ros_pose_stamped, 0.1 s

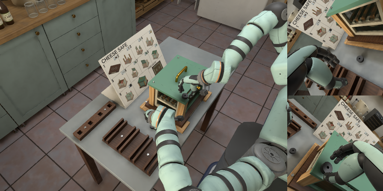R 455 67 231, 3 5 -100, 99 -13 2, 32, tips 12 17 104, 20 62 106, 5 62 105. L 506 248 153, -1 0 -100, -91 42 1, 37, tips 12 -15 105, 20 -65 106, 5 -64 106. Base. Camera 231 660 917, 40 -52 -76, -79 -61 0
right_pose: {position: {x: 0.4552, y: 0.0674, z: 0.2313}, orientation: {x: -0.751, y: -0.660, z: -0.026, w: 0.010}}
right_gripper: {position: 0.0321}
right_thumb: {thumb_x: 0.0119, thumb_y: 0.0173, thumb_z: 0.1042}
right_index: {index_x: 0.0203, index_y: 0.0622, index_z: 0.1057}
right_middle: {middle_x: 0.0055, middle_y: 0.0617, middle_z: 0.1052}
left_pose: {position: {x: 0.5060, y: 0.2481, z: 0.1534}, orientation: {x: 0.538, y: -0.843, z: -0.004, w: 0.005}}
left_gripper: {position: 0.0370}
left_thumb: {thumb_x: 0.0123, thumb_y: -0.0148, thumb_z: 0.1047}
left_index: {index_x: 0.0196, index_y: -0.0645, index_z: 0.1056}
left_middle: {middle_x: 0.0055, middle_y: -0.0644, middle_z: 0.1057}
base: {forward: 0.0000, left: 0.0000, turn_left: 0.000}

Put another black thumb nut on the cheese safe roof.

right_pose: {position: {x: 0.4556, y: 0.0500, z: 0.2567}, orientation: {x: -0.742, y: -0.669, z: -0.026, w: 0.011}}
right_gripper: {position: 0.0345}
right_thumb: {thumb_x: 0.0129, thumb_y: 0.0161, thumb_z: 0.1041}
right_index: {index_x: 0.0203, index_y: 0.0627, index_z: 0.1056}
right_middle: {middle_x: 0.0055, middle_y: 0.0629, middle_z: 0.1052}
left_pose: {position: {x: 0.5254, y: 0.2173, z: 0.1055}, orientation: {x: 0.538, y: -0.843, z: 0.000, w: 0.001}}
left_gripper: {position: 0.0377}
left_thumb: {thumb_x: 0.0125, thumb_y: -0.0140, thumb_z: 0.1047}
